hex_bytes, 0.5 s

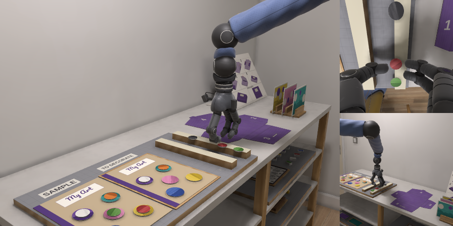R 189 426 1131, 2 100 2, 66 -3 75, 35, tips 0 -30 159, 15 28 160, -15 28 160. Base. Camera 495, 0 28 96, 100 0 0

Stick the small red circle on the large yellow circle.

7F07FD89B800800800C45800800800800800800800800800800800800
